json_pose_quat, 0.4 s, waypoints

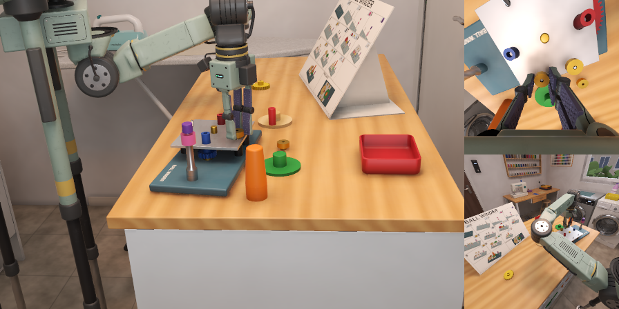R 491 -410 79, 0 0 -100, 79 61 0, 26. Base. Camera 253 -1434 473, 20 90 -40, 97 -24 -6
{"arm": {"position": [0.491, -0.410, 0.079], "rotation": [0.000, -0.439, -0.898, 0.000], "gripper": 0.026}, "base": [0.000, 0.000, 0.000]}

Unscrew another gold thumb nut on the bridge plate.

{"arm": {"position": [0.492, -0.409, 0.079], "rotation": [0.000, 0.037, -0.999, 0.000], "gripper": 0.019}}
